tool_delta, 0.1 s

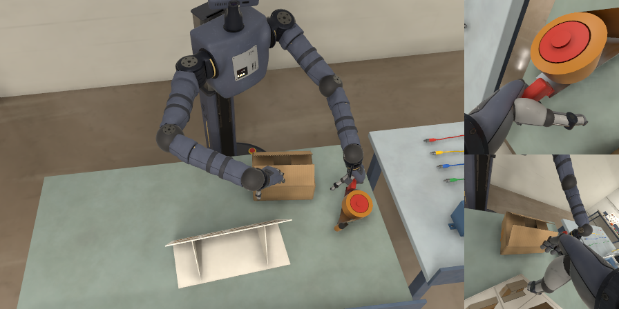R 67 1260 836, 1 100 2, 57 -2 82, 78, tips 15 1 124, 21 94 126, 4 93 125, -12 94 122, -28 95 107. L 407 1469 996, -40 87 30, -87 -46 19, 24, tips 77 7 107, 20 -33 76, 5 -32 75, -10 -30 75, -20 -30 77. Base. Camera 2273, -3 79 62, 100 4 0

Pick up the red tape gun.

R500500500500500500501t500500501i500500500m500500500r500501500l500500500 L500500500501499499476t487467511i500499497m500500497r499500496l503502492 B500500500
